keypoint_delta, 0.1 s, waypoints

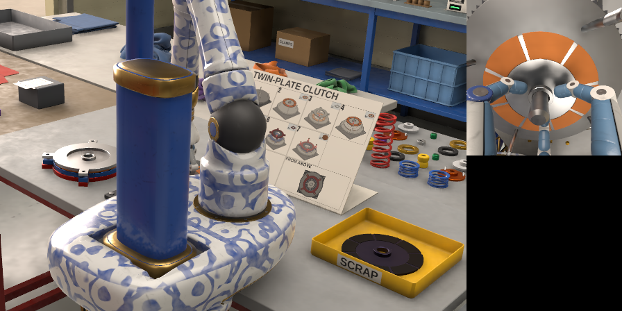R -93 754 1718, -1 100 0, 100 1 6, 46, tips 0 -37 135, 23 12 133, -26 15 134. Base. Camera 822, 2 37 93, 100 -6 0

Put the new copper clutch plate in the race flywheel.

R502470499472499499523502502t500488510i514509513m491505511 B500500500
